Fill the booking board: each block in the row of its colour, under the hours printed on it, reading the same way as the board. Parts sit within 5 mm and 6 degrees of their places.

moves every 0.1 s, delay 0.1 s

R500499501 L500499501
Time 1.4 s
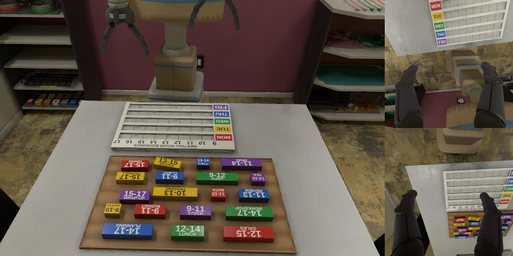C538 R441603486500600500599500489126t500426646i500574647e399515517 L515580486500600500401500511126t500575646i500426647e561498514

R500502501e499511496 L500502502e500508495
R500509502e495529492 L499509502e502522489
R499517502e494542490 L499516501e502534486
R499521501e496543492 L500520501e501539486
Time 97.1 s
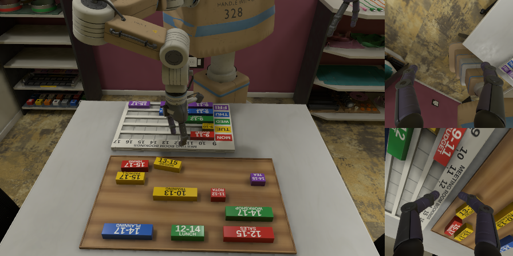C538 R491647421498600508551508414038t500473646i500527647e447555416 L630590509500600500425500434126t500575646i500426647e641510564

B509491540
B506494528
B503497515
hold
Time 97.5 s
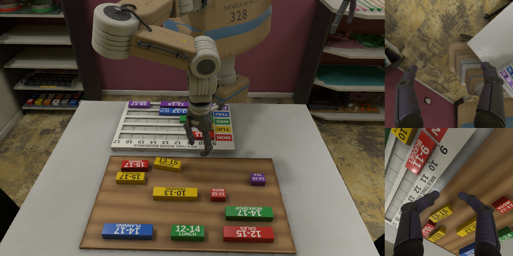C538 R504647413497600508560508421038t500473646i500527647e458555405 L632590516500600500433500426126t500575646i500426647e637510570

hold
hold
hold
R498499489499504500500
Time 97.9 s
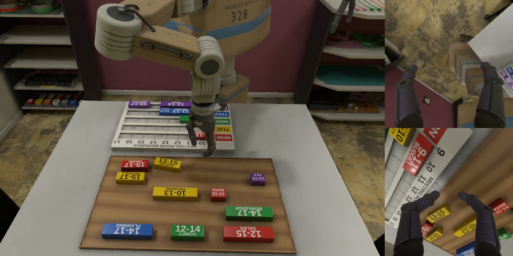C538 R504647413497600508560508421038t500473646i500527647e458555405 L631590516500600500433500426126t500575646i500426647e637510570

R496499476499508500500
R494499462499511499500
R493498452498514499500
R491498444497517500500
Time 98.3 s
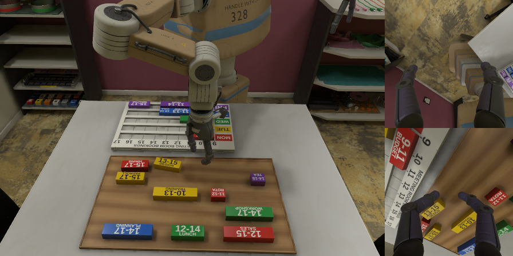C538 R502647400499600507549507413038t500473646i500527647e456555405 L631590516500600500433500426126t500575646i500426647e637510570

R491498441497519500500
R491498438496520500500
R491499438496519501500
R492501443496517501500e536500487
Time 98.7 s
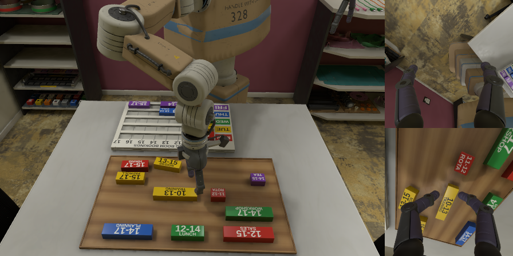C538 R499647373501600504523504403038t500473646i500527647e464556403 L631590516500600500433500426126t500575646i500426647e637510570

R493503448497516501500
R494504458497513501500
R495505469497510501500
R498502484
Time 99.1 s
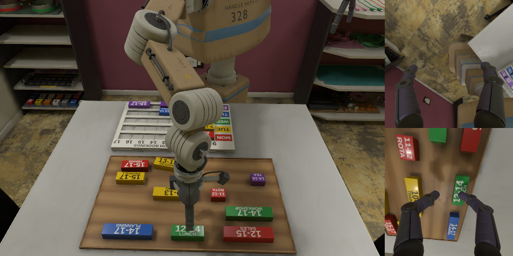C538 R496649352500600502501502400038t500473646i500527647e483559399 L632590516500600500433500426126t500575646i500426647e637510570

R500499496
hold
R500499502499500500500
hold
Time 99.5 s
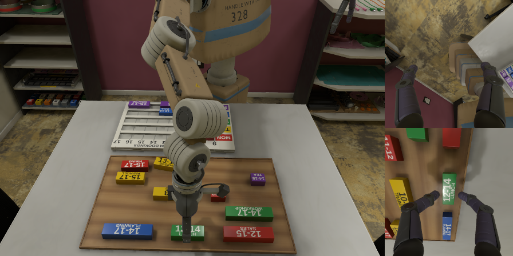C538 R496650349500600500499500400038t500473646i500527647e485560399 L631590516500600500433500426126t500575646i500426647e637510570

hold
hold
hold
R500497503
R500497504
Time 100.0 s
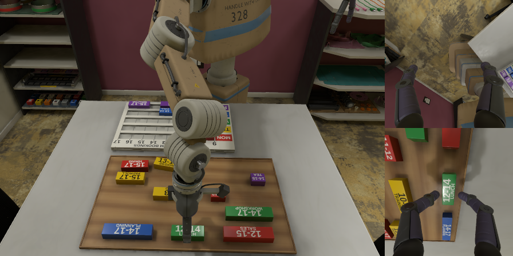C538 R496650349500600500499500400038t500473646i500527647e484560399 L631590516500600500433500426126t500575646i500426647e637510570

hold
hold
hold
R500508502t500505500i500495500
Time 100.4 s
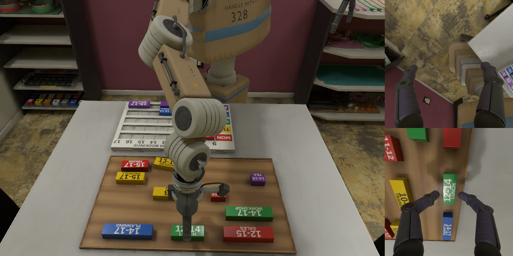C538 R496650350500600500499500400038t500473646i500527647e484560399 L631590516500600500433500426126t500575646i500426647e637510570

R500517502
R500513502t500505500i500495500
Rt500505500i500495500
R500499502t500502500i500495500
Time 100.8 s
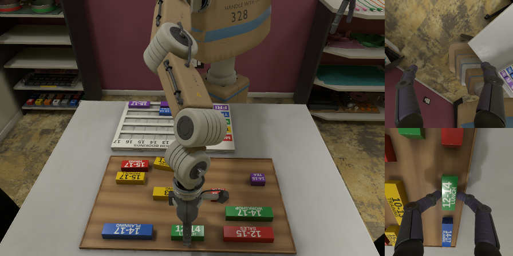C538 R496655349500600500499500400028t500478646i500522647e486564400 L632590516500600500433500426126t500575646i500426647e637510570

R500496502t500504498i500494498
R500487502t500510496i500485494
R500477504500499500500t500517494i500476490
R503477512500492500500t500518493i500475489
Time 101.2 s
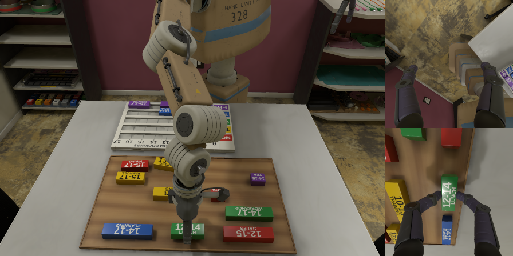C538 R496650349500600500499500400025t500479646i500520646e484560399 L632590516500600500433500426126t500575646i500426647e637510570

R507480521499484500500
R511486530499475500500
R515490538499466500500e471488505
R517494544499461499500e476491508
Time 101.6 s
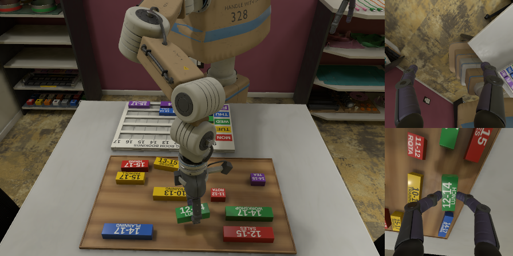C538 R501645361500600498535498406024t500480646i500520646e469554401 L631590516500600500433500426126t500575646i500426647e637510570

R518497548499458499500
R519498549499457498500
R519499549500457498500
R519499547500457498500
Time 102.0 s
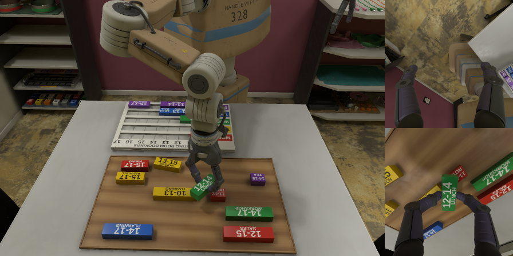C538 R508644381504600496584494445024t500480646i500520646e461553404 L631590516500600500433500426126t500575646i500426647e637510570

R518499547500457498500
R519499548501457498500
R519499548501457498500e510497497
R519499548501457498500e515496494
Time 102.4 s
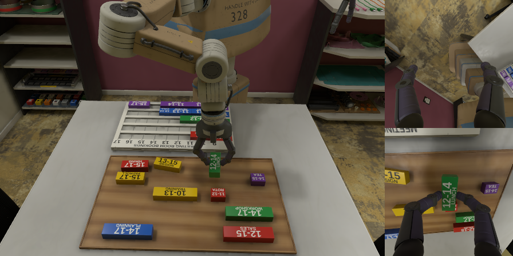C538 R516644401508600500599492507024t500480646i500520646e462553403 L631590516500600500433500426126t500575646i500426647e637510570

R518498547502457498500e519497493
R518499547502457498500e526497493
R519499547502458498500
R519499547502458498500
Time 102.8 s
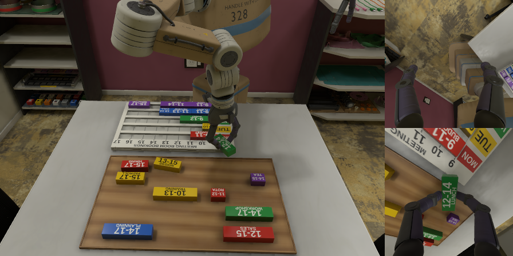C538 R524644422509599507574489566024t500480645i500520646e473552400 L631590516500600500433500426126t500575646i500426647e637510570

R518499545502459499500
R518501543503460499500
R517502540503463499500
R513501533502471500500
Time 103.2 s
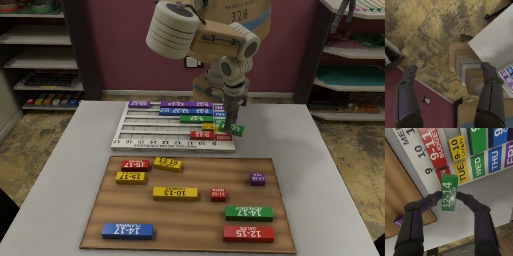C538 R531645440504599514524485596024t500480645i500520646e492553399 L632590516500600500433500426126t500575646i500426647e637510570

R509499524501479500500e533498504
R504499512501489499500
R501499504
R499499501
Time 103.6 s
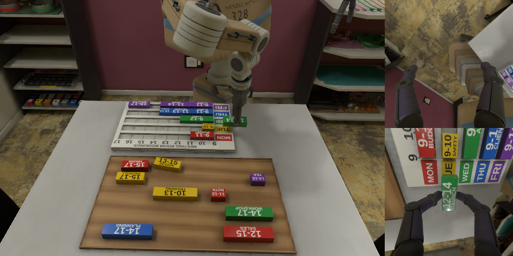C538 R534645447501599516504484599024t500480645i500520646e501552401 L632590516500600500433500426126t500575646i500426647e637510570

hold
hold
B494497501
B484491501
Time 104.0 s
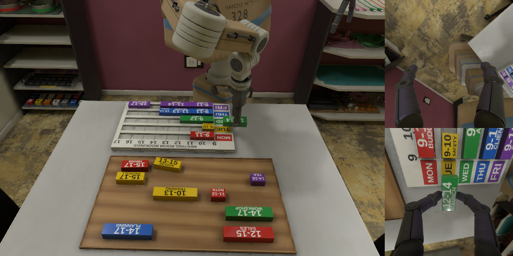C538 R533645447501599516504484599024t500480645i500520646e500552401 L631590517499600500433500426126t500575646i500426647e636510570

B473484502
B463479502
B454475503
B448471503
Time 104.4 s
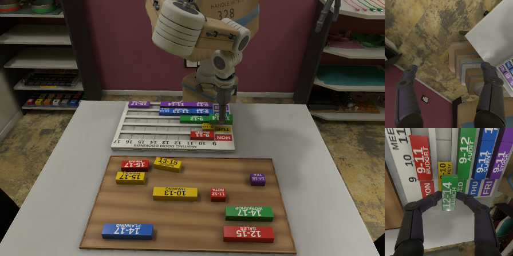C538 R516645451501599516504484599024t500480645i500520646e484552405 L614590521500600500433500426126t500575646i500426647e619509575

B446469503
B446469503
B449472503
B454474503
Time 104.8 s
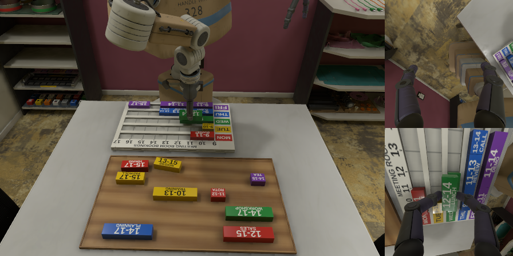C538 R491645457501599516503484599024t500480645i500520646e459552410 L587590528500600500434500425126t500575646i500426647e592510581

B461478503
B470483502
B481489501
hold
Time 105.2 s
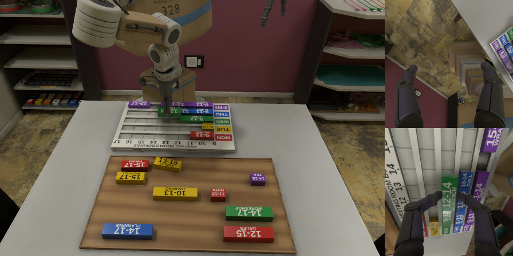C538 R476645460501599516502484599024t500480645i500520646e444553413 L572590531500600500434500425126t500575646i500426647e577510585

hold
hold
hold
hold
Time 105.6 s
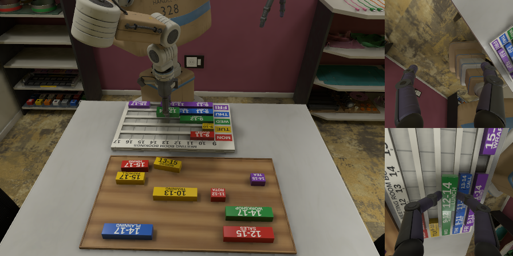C538 R476645460501599516502484599024t500480645i500520646e444553413 L573590531500600500434500424126t500575646i500426647e577510585

hold
hold
hold
hold
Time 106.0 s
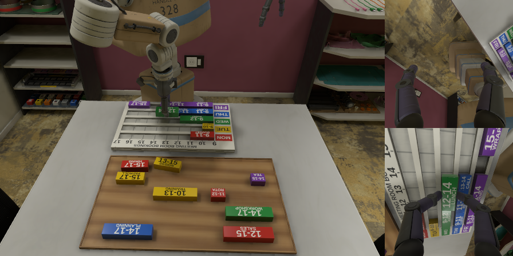C538 R476645460501599516502484599024t500480645i500520646e444552413 L572590531500600500434500424126t500575646i500426647e577510585

hold
R500505501
R501512500500500499500
R501514500
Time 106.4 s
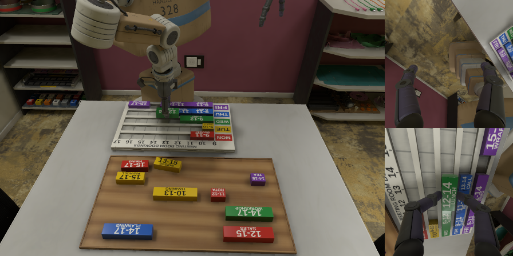C538 R477649460501599516502484599024t500480645i500520646e444555413 L572590532500600500434500424126t500575646i500426647e577510585

R501513500
R500509500
R500504499
R501502500
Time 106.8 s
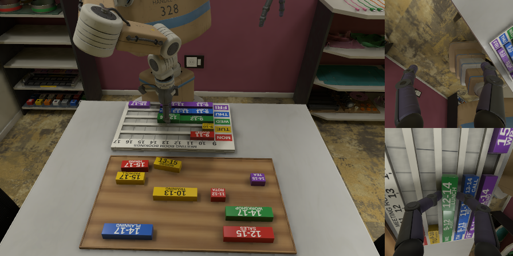C538 R477653459501599516502484599024t500480645i500521646e445558413 L572590531500600500434500424126t500575646i500426647e577510585

R501502501
hold
hold
hold
Rt500509497i500487495
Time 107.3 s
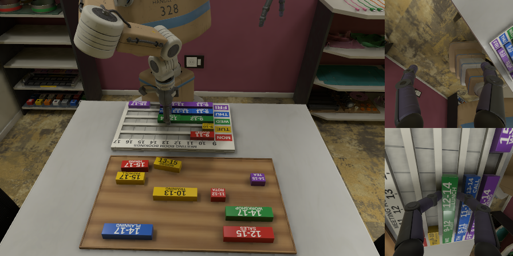C538 R477653459501599516502484599027t500479646i500522646e445559413 L572590531500600500434500424126t500575646i500426647e577510585

Rt500501500i500499500
Rt500498500i500502500
Rt500496500i500503500
Rt500495500i500504500
Ri500503500
Rt500497500
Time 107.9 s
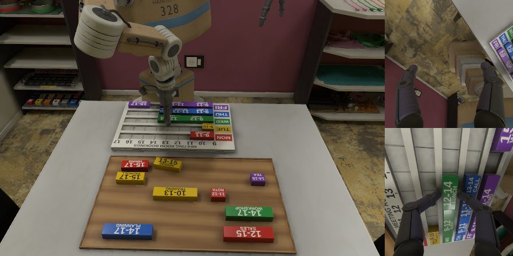C538 R478653459502599516502484599034t500475646i500526647e445559413 L572590531500600500434500424126t500575646i500426647e577510585

hold
R499493500
R499483499
R500482494
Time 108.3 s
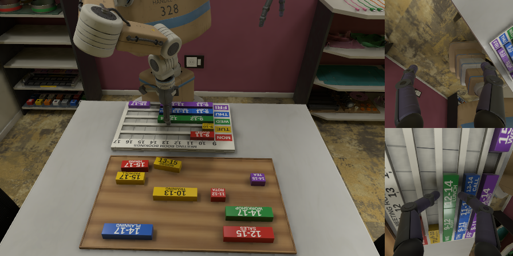C538 R477650459502599516502484599036t500473646i500526647e444556413 L572590531500600500434500424126t500575646i500426647e577510585

R501491485499500500500t500499500
R503496473498500500500
R503495461498500501500i500501500
R504494452497500501500
